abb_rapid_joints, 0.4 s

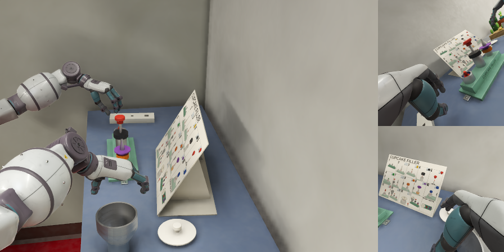R joints 72 69 -76 132 35 -58 92, 578 -187 175, 9 37 -92, 99 -17 3, 119, tips 21 -14 152, 34 130 154, 9 131 154. L joints 21 34 23 90 81 -71 -55, 659 518 107, 37 -26 -89, -73 51 -46, 29, tips 22 -33 153, 34 -83 154, 9 -83 154. Torso joints 540. Base. Camera 442 -1226 914, 29 84 -45, 95 -31 3
T_ROB_R: MoveAbsJ [71.9,68.7,-76.5,132.0,34.6,-57.6,91.8], vmax, fine, tool0;
T_ROB_R: g_MoveTo 119.0;
T_ROB_R: Set_thumb [21.2,-13.7,151.6];
T_ROB_R: Set_index [33.6,129.7,153.7];
T_ROB_R: Set_middle [9.3,130.6,154.2];
T_ROB_L: MoveAbsJ [20.8,33.8,23.3,90.4,80.6,-70.7,-55.2], vmax, fine, tool0;
T_ROB_L: g_MoveTo 29.0;
T_ROB_L: Set_thumb [21.7,-33.3,152.8];
T_ROB_L: Set_index [33.9,-82.7,154.5];
T_ROB_L: Set_middle [8.5,-82.9,154.1];
Set_torso [540.1];
Set_base [0.0,0.0,0.0];

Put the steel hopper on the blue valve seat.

T_ROB_R: MoveAbsJ [72.9,77.3,-77.0,129.7,46.9,-44.0,73.9], vmax, fine, tool0;
T_ROB_R: Set_thumb [21.3,-13.0,151.6];
T_ROB_R: Set_index [33.5,129.7,153.8];
T_ROB_R: Set_middle [9.3,130.8,154.1];
T_ROB_L: MoveAbsJ [20.7,33.8,23.3,90.5,80.6,-70.7,-55.2], vmax, fine, tool0;
T_ROB_L: g_MoveTo 28.9;
T_ROB_L: Set_thumb [21.6,-32.7,152.8];
T_ROB_L: Set_index [33.9,-83.2,154.5];
T_ROB_L: Set_middle [8.6,-82.9,154.1];
Set_base [0.1,0.0,0.0];
